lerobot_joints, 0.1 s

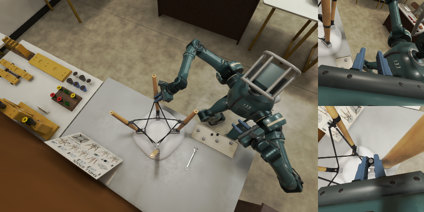R joints 132 36 -113 90 -99 73 68, 607 -221 1014, 71 -17 -69, -24 -97 -1, 15. L joints 106 67 -52 112 -31 75 -10, 297 145 1121, 0 -89 -46, -98 -9 17, 28. Torso joints 181. Base. Camera 734 251 2003, -12 -39 -91, -91 41 -6
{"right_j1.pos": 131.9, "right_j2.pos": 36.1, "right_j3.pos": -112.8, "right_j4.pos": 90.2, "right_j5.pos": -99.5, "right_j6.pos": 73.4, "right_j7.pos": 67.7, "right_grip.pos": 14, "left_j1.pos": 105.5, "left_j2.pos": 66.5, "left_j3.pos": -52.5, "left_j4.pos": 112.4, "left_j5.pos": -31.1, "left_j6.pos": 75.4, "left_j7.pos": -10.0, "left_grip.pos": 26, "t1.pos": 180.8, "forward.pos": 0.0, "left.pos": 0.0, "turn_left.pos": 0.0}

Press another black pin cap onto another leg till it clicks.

{"right_j1.pos": 132.1, "right_j2.pos": 36.1, "right_j3.pos": -112.6, "right_j4.pos": 90.3, "right_j5.pos": -99.5, "right_j6.pos": 73.5, "right_j7.pos": 67.7, "right_grip.pos": 0, "left_j1.pos": 105.5, "left_j2.pos": 66.7, "left_j3.pos": -52.4, "left_j4.pos": 112.6, "left_j5.pos": -31.0, "left_j6.pos": 75.3, "left_j7.pos": -10.0, "left_grip.pos": 26, "t1.pos": 181.2, "forward.pos": 0.0, "left.pos": 0.0, "turn_left.pos": 0.0}
